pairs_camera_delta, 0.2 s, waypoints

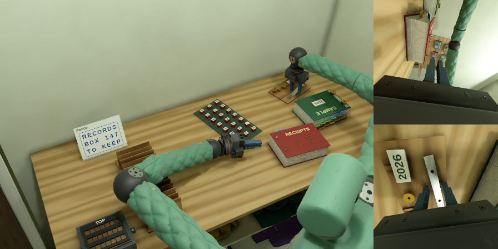R 568 -181 2134, 12 73 68, 74 38 -55, 32. L 308 81 1756, 99 -12 11, -1 -72 -69, 7. Base. Camera 1388, -1 -72 -70

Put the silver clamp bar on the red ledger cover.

R: position x=+0 y=+1 z=+0 rotation rx=+0.1 ry=+0.0 rz=+0.0 | L: position x=+0 y=+0 z=+0 grip=+2
